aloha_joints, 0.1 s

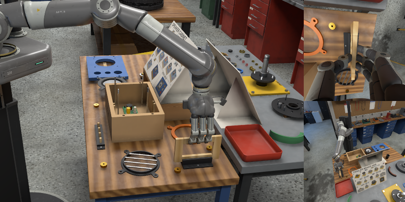R joints -48 78 -37 50 15 69 44, 703 377 921, 10 -9 -99, 73 -67 14, 6, tips 0 -17 175, 30 12 178, 0 12 178, -30 12 178. Torso joints 917. Base. Camera 1244 -690 1694, -51 72 -47, 80 60 5
[-0.840, 1.365, -0.648, 0.864, 0.262, 1.202, 0.769, 0.04, 0.000, -0.017, 0.175, 0.030, 0.012, 0.178, 0.000, 0.012, 0.178, -0.030, 0.012, 0.178, 0.917, 0.000, 0.000, 0.000]

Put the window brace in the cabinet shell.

[-0.846, 1.337, -0.651, 0.883, 0.251, 1.216, 0.760, 0.00, 0.000, 0.005, 0.165, 0.030, 0.000, 0.173, 0.000, 0.000, 0.173, -0.030, 0.000, 0.173, 0.917, 0.000, 0.000, 0.000]
